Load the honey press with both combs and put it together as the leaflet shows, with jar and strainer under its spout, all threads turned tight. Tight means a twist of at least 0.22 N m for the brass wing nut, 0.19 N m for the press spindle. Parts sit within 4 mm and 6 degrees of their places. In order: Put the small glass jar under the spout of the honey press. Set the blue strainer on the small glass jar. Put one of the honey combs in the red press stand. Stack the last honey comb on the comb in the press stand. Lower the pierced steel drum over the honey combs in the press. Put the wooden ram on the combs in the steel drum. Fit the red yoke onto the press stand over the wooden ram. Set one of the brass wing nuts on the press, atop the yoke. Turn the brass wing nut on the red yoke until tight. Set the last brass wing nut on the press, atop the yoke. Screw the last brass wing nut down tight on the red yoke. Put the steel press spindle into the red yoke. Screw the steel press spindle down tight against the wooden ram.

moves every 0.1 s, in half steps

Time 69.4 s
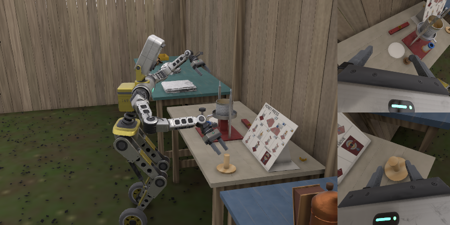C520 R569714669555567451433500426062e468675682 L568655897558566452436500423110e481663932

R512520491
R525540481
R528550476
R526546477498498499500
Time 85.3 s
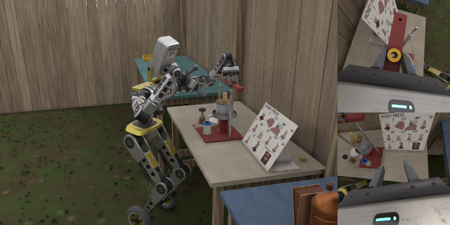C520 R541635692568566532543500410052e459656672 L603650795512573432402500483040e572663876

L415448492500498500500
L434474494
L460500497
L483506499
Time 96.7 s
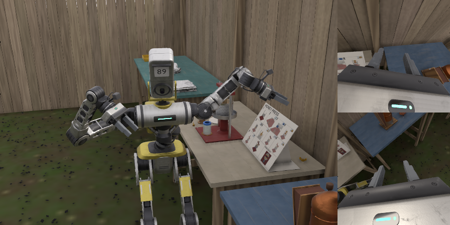C520 R458635561570566473464500407052e387656606 L635628624586548483480500402055e597613705

B507500500
B507500500
B506500500
B505500500
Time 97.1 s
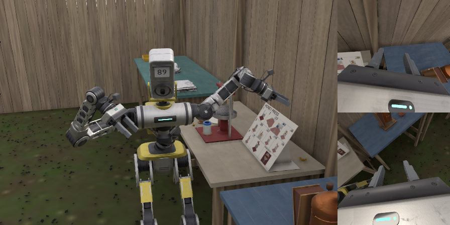C520 R458635558570566473464500407052e387656603 L636628621586548483480500402055e597613701

B504500500
B503500500
B502500500
B502500500
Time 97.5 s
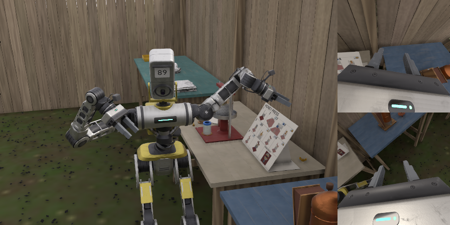C520 R458635557570566473464500407052e387656602 L636628620586548483480500402055e598613700

hold
hold
hold
hold
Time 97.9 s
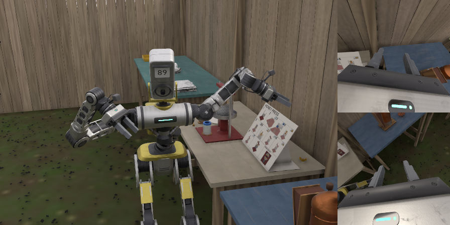C520 R458635557570566473464500407052e388656602 L636628620586548483480500402055e598613700

hold
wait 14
B493500500
B481500500
B467500500
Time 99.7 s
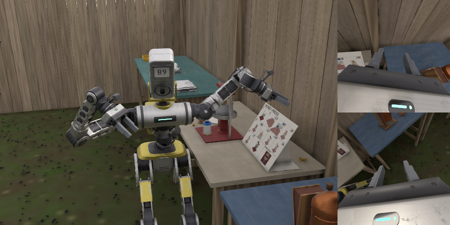C520 R458635561570566473464500407052e387656605 L635629624586548483480500402055e597613703

B455500500
B446500500
B441500500
B441500500
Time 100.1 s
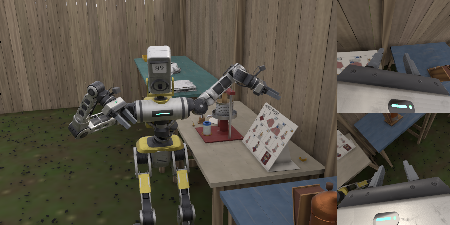C520 R454635586570566473464500407052e384656627 L631628649586548483480500402055e594613726

B445500500
B453500500
B463500500
B476500500
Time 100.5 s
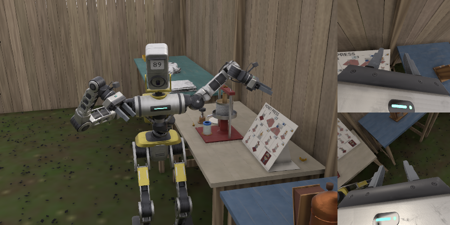C520 R451635606570566473464500407052e380656649 L628628668586547483480500402055e590613747

B490500500
B505500495
B519500486
B531499476
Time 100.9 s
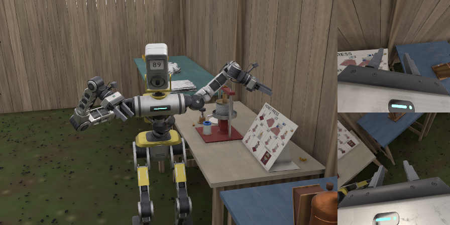C520 R448635602569566471461500408052e379656650 L627628660586548480477500403055e591613744

L499502494 B542499467
R497502498 B550498459
B557498454
L498498499 B561497451
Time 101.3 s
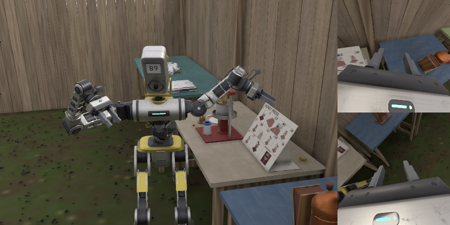C520 R433635584565566462449500414052e372656641 L619628618582548469465500406055e593613709

B561497450
L498500499 B559497451
B554498456
B547498462
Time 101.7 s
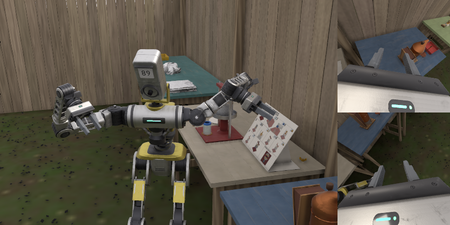C520 R414635566559566453438500422052e361656631 L603628573577548458452500412055e591613665

B537499470
B525499479
R503498502 L502498504 B513500489
L504498505 B506500501
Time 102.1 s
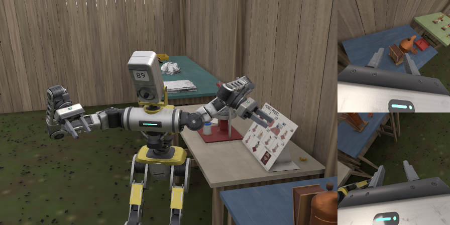C520 R407635560556566450433500425052e356656627 L595628557575548454448500415055e587613645

B508500514
B518500527
R501502496 L501502498 B529501538
R502502494 B538502549
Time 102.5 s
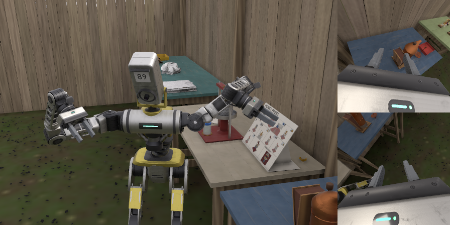C520 R416635545560566455441500419052e358656611 L604628560579547461455500410055e588614647

B544502558
L502502501 B549503566
R501502498 B553504571
B555504574
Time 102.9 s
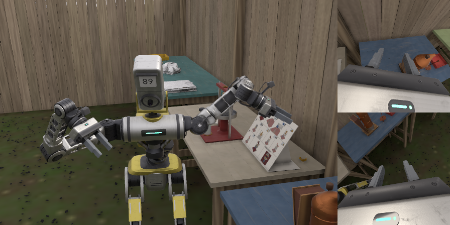C520 R441635513568566469459500409052e370656568 L621628567585547478475500403055e588614649

B555503574
B553503572
B550504568
L502500501 B546503563
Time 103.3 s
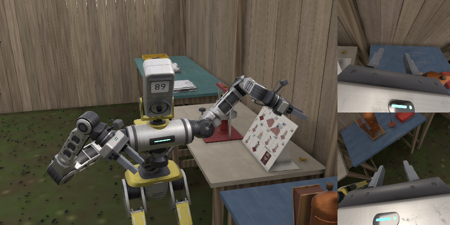C520 R474635486573566485480500402052e393656523 L638628578588548497496500400055e587614651

B540502555
B533501544
B524501532
R497498500 L498500499 B515501520
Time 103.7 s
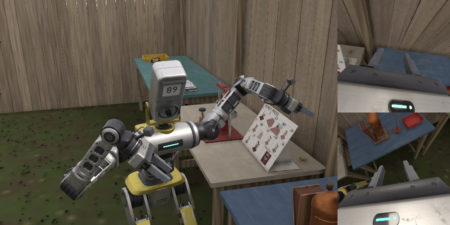C520 R495635474575566494492500400052e412656498 L647628585588548508509500400055e587614652

R496498502 B506500509
R496498502 L498498499
hold
hold
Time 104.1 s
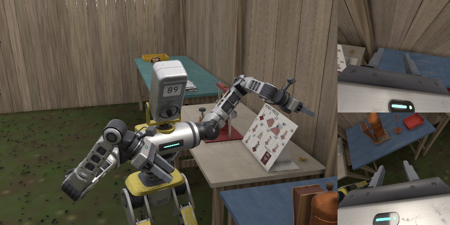C520 R495635474575566494493500400052e414656496 L647628586588548509510500400055e587613651

hold
hold
hold
R500504500 L500504500
R500516500e500516500 L500516500e500516500
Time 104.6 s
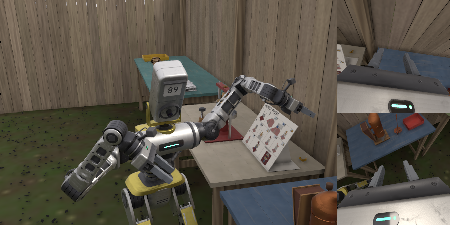C520 R496636474575566494493500400052e414656496 L647629586588547509510500400055e587614651

R500530500e500532500 L500530500e500532500
R500544500e500542500 L500544500e500542500
R500552500e496548502 L500552500e502546501
R500550500e497546500 L500550500e502546501
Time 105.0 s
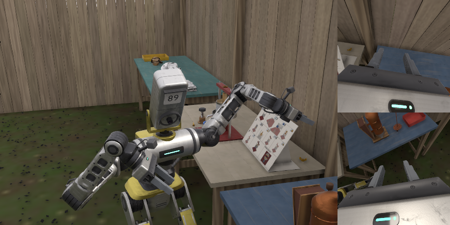C520 R495646473575566494492500400052e414665496 L647639586588548509510500400055e587622651

R500544500e500542500 L500544500e500542500
R500540500e501540498 L500540500e500540500
R500538500e501538498 L500538500e500540500
R500538500e501540498 L500538500e500540500
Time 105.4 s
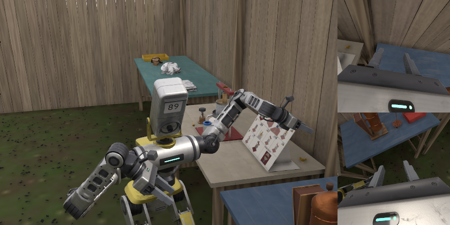C520 R495655473575566494493500400052e414674496 L647648586588547509510500400055e587631651

R500534500e503536500 L500534500e498538499
R500522500e506528499 L500522500e497530498
R500508500
hold
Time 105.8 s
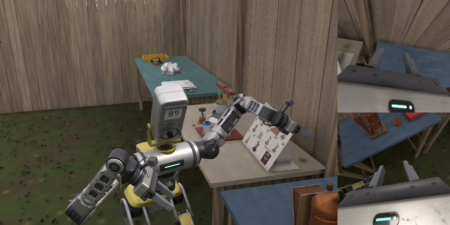C520 R495659473575566494493500400052e415680496 L647652586588548509510500401055e586638651

hold
hold
hold
L513520520500508510500
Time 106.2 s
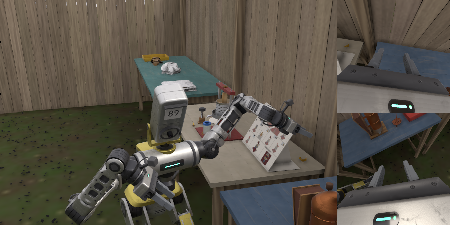C520 R495659473575566494493500400052e415680496 L647653586587548508509500400055e587637651

L527540541501514518500
L538556555503516522500
L542564560503514522500
L544566567502508517500
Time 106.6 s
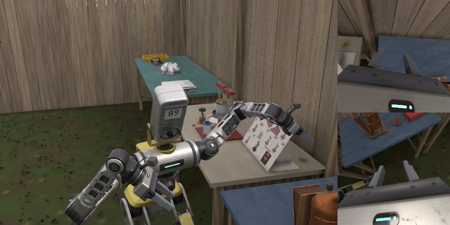C520 R495659473575566495493500400052e415680496 L655665598578562499498502400055e588651662

L547566569503498510500
L549566571504488501500
L549568571508478493500
L549566571508466483500
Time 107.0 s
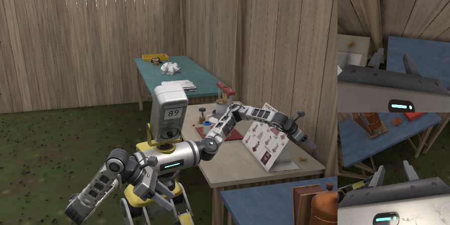C520 R495659473575566494493500400052e414680496 L666680614579561511509506401055e584656668

L549564571508458473500
L550564569509452469500
L547562569509450469500
L543562571508446471500
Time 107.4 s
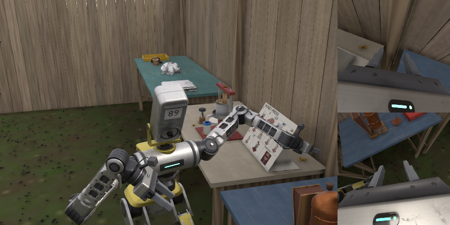C520 R495659473575566494493500400052e414680496 L677694630580541543545506411055e589657664

L537560574504444475500
L528560575501442483500
L519556573496440489500
L512550570491438498500
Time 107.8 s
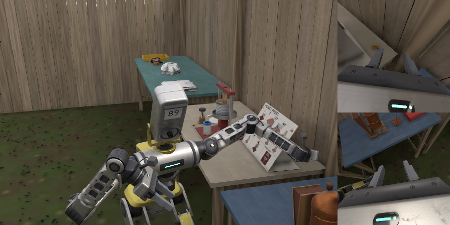C520 R495659473575566494493500400052e414680496 L683707646558533575579498439055e600667655

L505548569486440505500
L500550568487448507500
L501550567487458507500
L504552564490470507500
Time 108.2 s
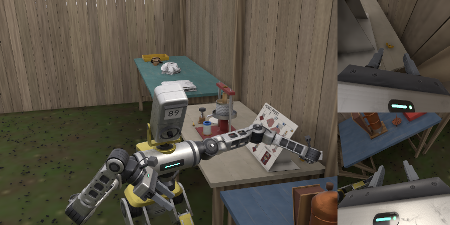C520 R495659473575566494493500400052e414680496 L683718661525543586596499472055e606677647

L506550560492482504500
L508544555
L509540547499500502500
L508536542499504502500
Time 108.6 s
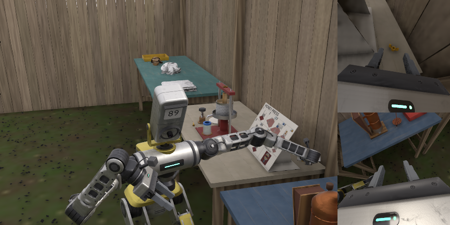C520 R495659473575566494493500400052e414680496 L685728673520546586597500477055e607681645

L507528533500504500500
L504514518
L502506504500502500500
hold
